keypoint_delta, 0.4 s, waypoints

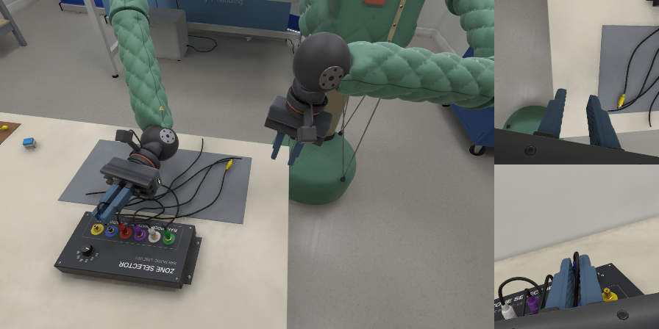R -249 462 263, -31 0 -95, -95 0 31, 9. L 100 412 386, -12 99 -2, -94 -11 33, 26. Camera 556, 4 75 65, 100 -5 0

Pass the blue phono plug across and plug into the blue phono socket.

R500507500491501502508501497 L501499501499499499500499500
